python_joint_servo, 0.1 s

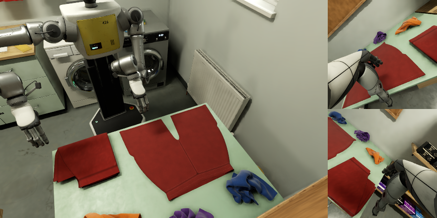R joints 30 97 -33 109 -102 51 -149, 545 -442 1067, 0 0 -100, 100 0 0, 104, tips 9 -10 133, 25 112 135, 7 113 135, -11 113 131. L joints 27 -4 -35 120 -13 -115 36, 534 23 993, 0 0 -100, -100 0 0, 104, tips 9 10 133, 25 -112 135, 6 -113 135, -11 -113 131. Torso joints 781. Base. Camera 1186 -240 1748, -55 37 -75, 52 85 5
right.servo_j([0.531, 1.688, -0.572, 1.900, -1.773, 0.887, -2.603])
right.gripper.move(0.104)
right.move_thumb(0.009, -0.010, 0.133)
right.move_index(0.025, 0.112, 0.135)
right.move_middle(0.007, 0.113, 0.135)
right.move_ring(-0.011, 0.113, 0.131)
left.servo_j([0.468, -0.067, -0.616, 2.102, -0.233, -2.001, 0.633])
left.gripper.move(0.104)
left.move_thumb(0.009, 0.010, 0.133)
left.move_index(0.025, -0.112, 0.135)
left.move_middle(0.006, -0.113, 0.135)
left.move_ring(-0.011, -0.113, 0.131)
torso.move(0.781)
base.move(0.000, 0.000, 0.000)

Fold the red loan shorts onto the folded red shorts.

right.servo_j([0.532, 1.687, -0.572, 1.898, -1.773, 0.888, -2.605])
left.servo_j([0.469, -0.067, -0.616, 2.101, -0.233, -2.002, 0.633])
base.move(0.033, 0.044, -0.059)
